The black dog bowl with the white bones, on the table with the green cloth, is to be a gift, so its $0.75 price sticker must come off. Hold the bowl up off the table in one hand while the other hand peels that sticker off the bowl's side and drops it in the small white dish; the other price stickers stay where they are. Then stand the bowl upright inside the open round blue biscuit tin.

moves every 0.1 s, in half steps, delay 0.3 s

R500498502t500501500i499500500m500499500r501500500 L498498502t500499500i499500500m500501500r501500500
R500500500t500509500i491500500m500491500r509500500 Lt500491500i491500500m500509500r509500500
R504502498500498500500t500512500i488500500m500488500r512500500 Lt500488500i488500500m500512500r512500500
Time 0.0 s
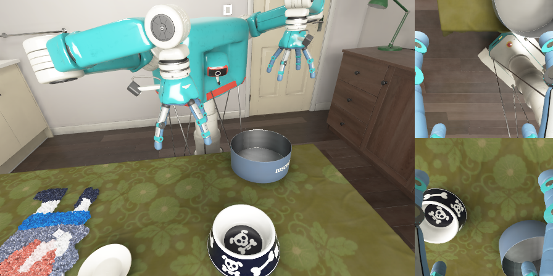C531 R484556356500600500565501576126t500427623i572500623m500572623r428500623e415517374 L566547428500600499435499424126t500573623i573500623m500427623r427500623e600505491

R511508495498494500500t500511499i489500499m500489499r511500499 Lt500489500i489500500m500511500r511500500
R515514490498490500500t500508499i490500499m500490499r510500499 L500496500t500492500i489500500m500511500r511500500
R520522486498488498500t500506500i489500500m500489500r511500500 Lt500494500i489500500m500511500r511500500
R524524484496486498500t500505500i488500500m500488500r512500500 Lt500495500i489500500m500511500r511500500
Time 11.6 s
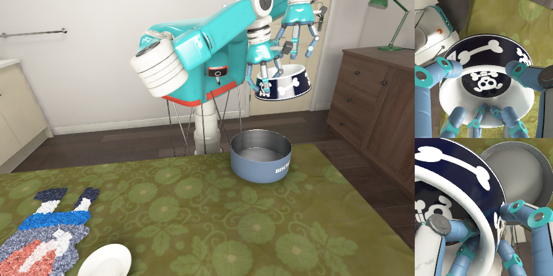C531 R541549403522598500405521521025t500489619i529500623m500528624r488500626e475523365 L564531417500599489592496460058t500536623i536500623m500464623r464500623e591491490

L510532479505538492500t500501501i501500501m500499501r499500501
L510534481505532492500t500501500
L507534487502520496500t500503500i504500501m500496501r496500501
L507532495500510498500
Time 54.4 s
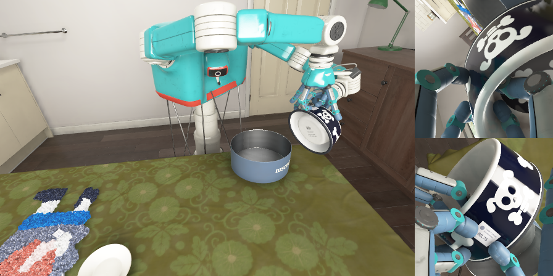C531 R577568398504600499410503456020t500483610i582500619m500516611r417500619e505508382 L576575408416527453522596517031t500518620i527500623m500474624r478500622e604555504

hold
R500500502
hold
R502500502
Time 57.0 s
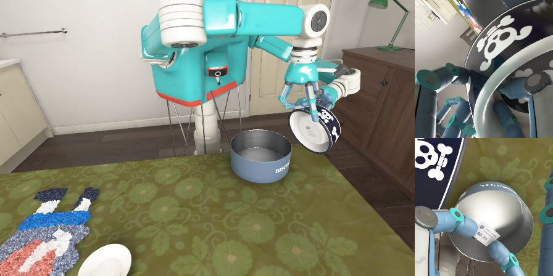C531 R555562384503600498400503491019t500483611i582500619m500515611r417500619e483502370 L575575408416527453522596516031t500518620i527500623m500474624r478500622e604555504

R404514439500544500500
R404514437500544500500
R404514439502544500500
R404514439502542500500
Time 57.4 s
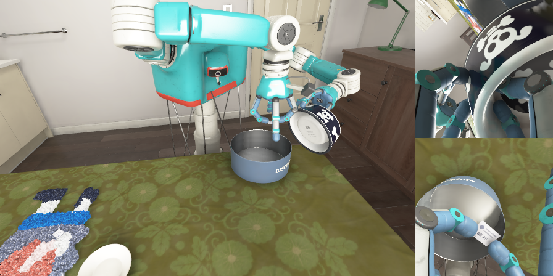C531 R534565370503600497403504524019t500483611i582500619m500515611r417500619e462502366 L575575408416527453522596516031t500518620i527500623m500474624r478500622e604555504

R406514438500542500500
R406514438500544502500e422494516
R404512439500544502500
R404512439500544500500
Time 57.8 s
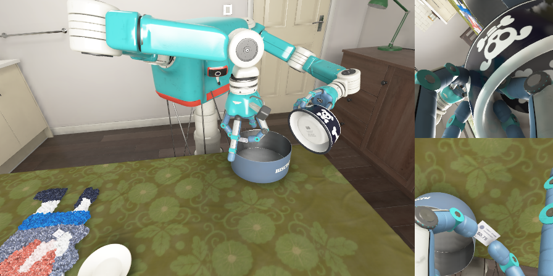C531 R514569357502600498416503554019t500483611i582500619m500515611r417500619e442503366 L575575408416527453522596516031t500518620i527500623m500474624r478500622e604555504

R404514437500544500500
R404514437500544500500
R404514439500544500500
R404516439500542500500
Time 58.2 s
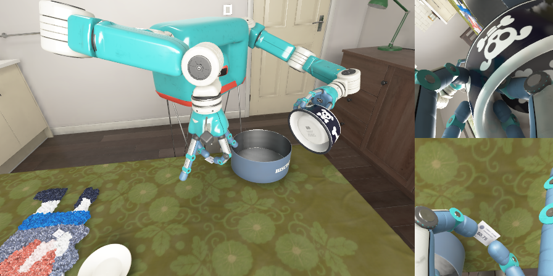C531 R493573344501600498438503579019t500483611i582500619m500515611r417500619e427503371 L575575408416527453522596516031t500518620i527500623m500474624r478500622e604555504

R406520440500540500500
R410526440500536500500
R412534442500532500500
R413542445500528500500
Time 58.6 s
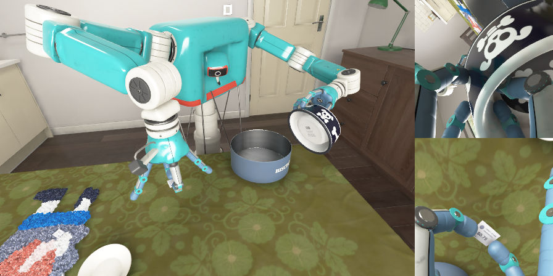C531 R473577330501600498466502594019t500483611i582500619m500515611r417500619e418504375 L575575408416527453522596516031t500518620i527500623m500474624r478500622e604555504

R413548446500526500500
R417552449500522500500
R424548454500518500500
R436538459500516502500e520520486
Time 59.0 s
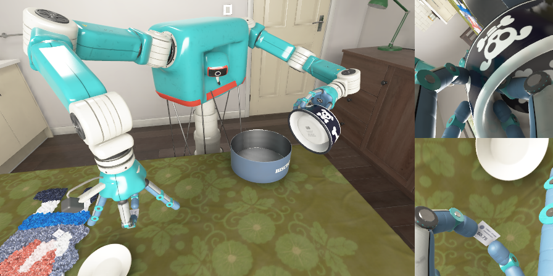C531 R451588316500600498490502599019t500483611i582500619m500515611r417500619e417506375 L575575408416527453522596516031t500518620i527500623m500474624r478500622e604555504

R455526471498512502500e517514488
R472516483498508500500
R485508494
hold
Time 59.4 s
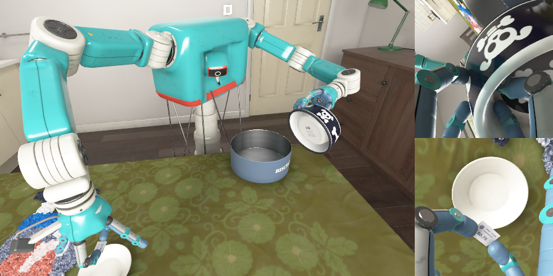C531 R440595309500600498500502600019t500483611i582500619m500515611r417500619e420511372 L575575408416527453522596516031t500518620i527500623m500474624r478500622e604555504

R500496500
hold
hold
R502504504
R503512508
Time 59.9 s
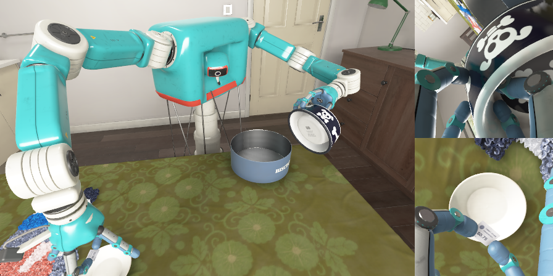C531 R438596308500600498501502600019t500483611i582500619m500515611r417500619e421512372 L575575408416527453522596516031t500518620i527500623m500474624r478500622e604555504

R503522510
R505530513
R505534511
R501530508t500502499i503500498r497500498
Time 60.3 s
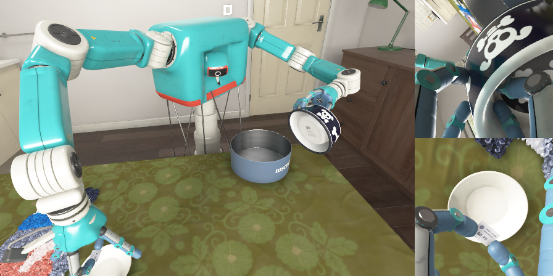C531 R439599309500600498501502600019t500483611i582500619m500515611r417500619e421512371 L575575408416527453522596516031t500518620i527500623m500474624r478500622e604555504

R500520504t500501500i501500499m500498499r499500499
R500510504t500499500i501500500m500501500r499500500
R500502502t500498500m500503500
Rt500497500m500504500r499500499
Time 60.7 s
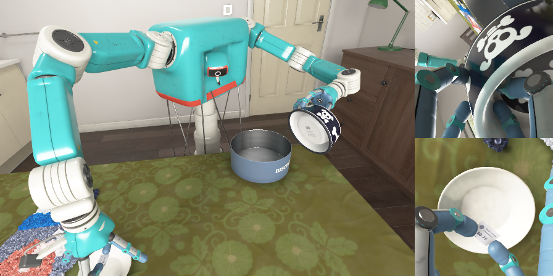C531 R440606310500600498501502600019t500483611i582500619m500515611r417500619e422515370 L575575408416527453522596516031t500518620i527500623m500474624r478500622e604555504

Rt500498500i507500495m500504500r493500496
Ri508500494r491500493
Ri507500495m500502501r491500494
Rt500494505i502500499m500507506r497500498
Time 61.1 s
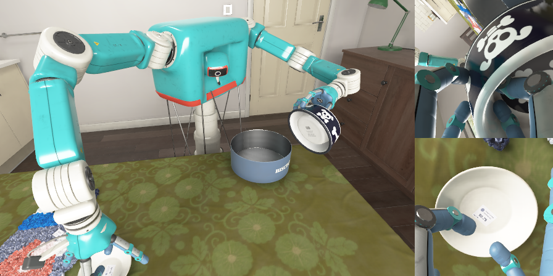C531 R440607310500600498501502600025t500480611i584500618m500518611r416500618e422515370 L575575408416527453522596516031t500518620i527500623m500474624r478500622e604555504

Rt500481512i494500504m500523513r507500505
Rt500462513i486500508m500536513r515500509
Rt500457507i485500508m500541507r516500509
Rt500468500i489500505m500529501r512500506
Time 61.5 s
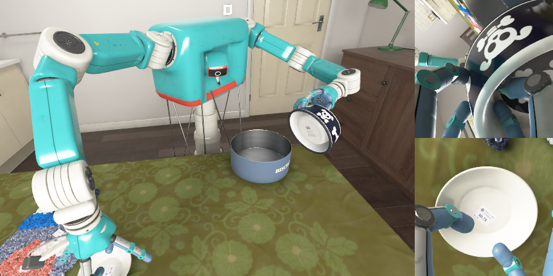C531 R440607310500600498501502600053t500467620i586500617m500533621r413500616e422515370 L575575408416527453522596516031t500518620i527500623m500474624r478500622e604555504

Rt500483497m500519497
Rt500494498r503500501
hold
Rt500504500i495500500m500497499r504500500 L498496502500502498500
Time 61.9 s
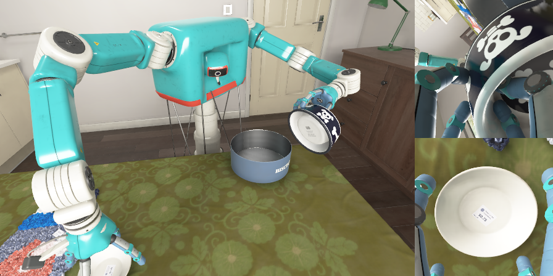C531 R440607310500600498501502600126t500429624i574500623m500568625r426500623e422515370 L575575408416527453522596516031t500518620i527500623m500474624r478500622e604555504

R498484500t500513500i488500500m500489500r512500500 L498494502498504496500
R500468502i488500500m500489500 L498494504497506494500
R508448505t500510500i489500500m500489500r510500500 L495492506495510489500
R517432510502498500500t500506500i489500500m500489500r510500500 L493490507496514485500
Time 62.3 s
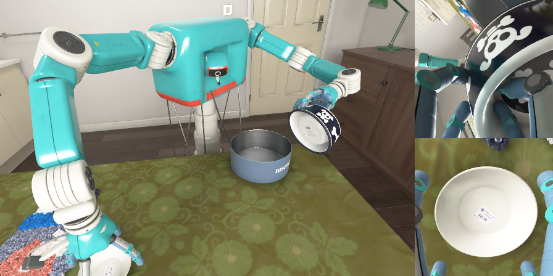C531 R440605310500600498501502600115t500436624i564500624m500564624r436500624e422515370 L575574408416528454524596515031t500518620i527500623m500474624r478500622e604555503

R536426520502494500500t500505500i489500500m500489500r511500500 L491486509494518481500
R555428532504492500500t500505500i489500500m500489500r510500500 L491486511492522477500
R574438542504490502500t500505500i489500500m500489500r510500500 L491486511490524477500
R585448547506488503500t500507500i488500500m500489500r511500500 L491486509490524477500
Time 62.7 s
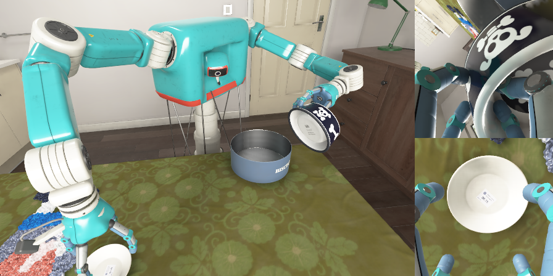C531 R446591314500600499499501600093t500445624i551500623m500551624r448500624e419509373 L574573409415537463536593508031t500518620i527500623m500474624r478500622e604551501

R593454550506488503500t500508500i494500500m500490500r511500500 L489486509492522477500
R595454552506488503500t500509500i495500500m500495500r505500500 L489484511492522477500
R595454554506488503500t500508500i496500500m500496500r505500500 L491486511490524477500
R595454554506488503500t500500499i497500499m500497499r503500499e540484486 L491486511490524477500
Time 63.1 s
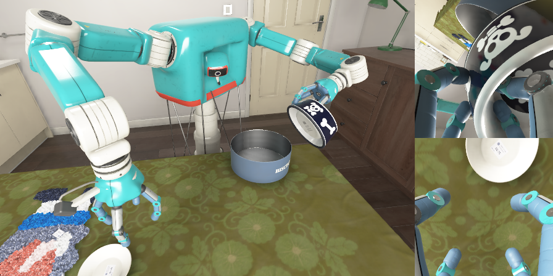C531 R462582322498600502491497600075t500452624i541500623m500540624r459500624e420506374 L572572411416548474550587497031t500518620i527500623m500474624r478500622e603544497

R595456552506488501500t500507499i486500497m500487497r514500497e548486483 L491486511492522477500
R595454552506488501500t500504500i499500500m500499500r501500500 L491484511492522477500
R595456554506488503500t500505500 L489486511492522477500
R595454554506488503500m500506501 L487484511490522477500
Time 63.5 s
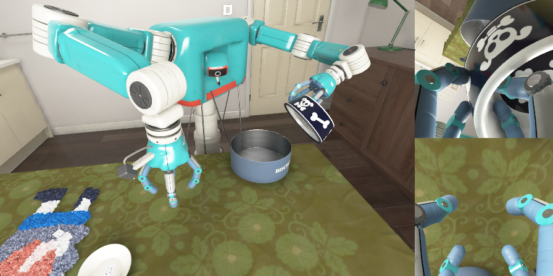C531 R483572333496600506482493598062t500459623i535500622m500534623r465500623e428503371 L570570414421560485562577483031t500518620i527500623m500474624r478500622e602538494

R595454554506488503500m500503500 L491486511490522477500
R595454552506488503500 L491486511490524477500
R593456552506488503500 L489486511492524477500
R595456554506488501500e587482499 L489486511492522477500
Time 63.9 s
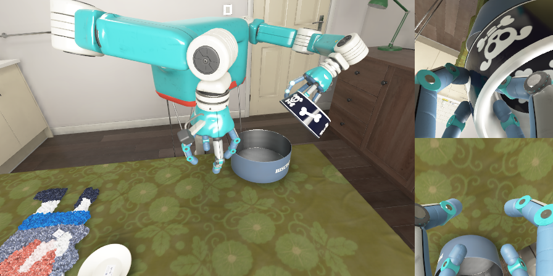C531 R504563345493599510473489596060t500463623i536500623m500536623r464500623e442502367 L568568416431572494570564467031t500518620i527500623m500474624r478500622e602533492

R595454554506488501500 L489484511490522477500
R595454554506488503500 L489484513490522477500
R593456554506488503500 L489486511490522477500
R593456554506488501500 L489486511492522477500
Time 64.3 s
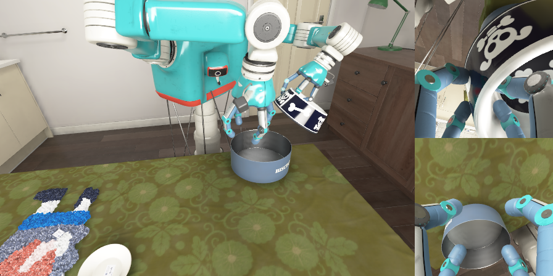C531 R524554356490599513465484592060t500463623i536500623m500537623r464500623e460498367 L566566418444583500573549452031t500518620i527500623m500474624r478500622e601527490

R590458558506488501500 L489486513492524477500
R584464561504488502500 L489486513490524477500
R571474572504488502500 L489486511490522479500
R554488582504490500500 L489484511492522479500
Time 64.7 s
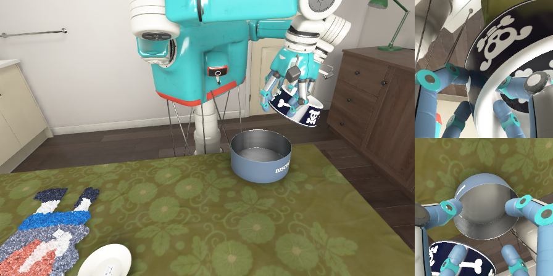C531 R545545368487598517457479588060t500463623i536500623m500537623r464500623e481497371 L565564420459591504570534437031t500518620i527500623m500474624r478500622e600522490

R535498584504494500500 L489486511492520479500
R520506579502496500500 L489488509492518483500
R512508562502496500500 L493492507495512489500
R506504541 L496492504497506494500
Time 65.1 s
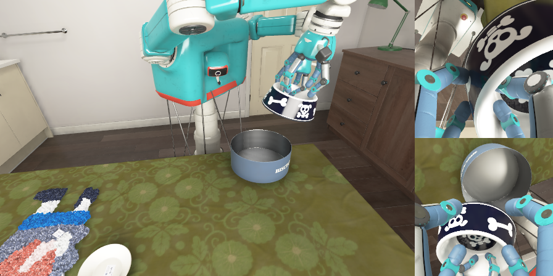C531 R558543386484597519451476584060t500463623i536500623m500537623r464500623e494496378 L563562423477597503562517424031t500518620i527500623m500474624r478500622e600517489

R502500520 L496494502498504496500
hold
R498498502
hold
